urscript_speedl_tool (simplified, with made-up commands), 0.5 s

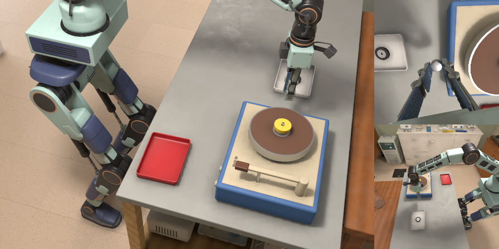R 312 922 957, 0 100 -1, -7 -1 -100, 25. Base. Camera 1822, 1 75 66, 100 -1 0

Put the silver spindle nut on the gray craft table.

speedl(in_tool([0.011, -0.061, 0.147, 0.00, 0.00, 0.70]), a=5)
rq_move(220)
set_base([0.000, 0.000, 0.000])
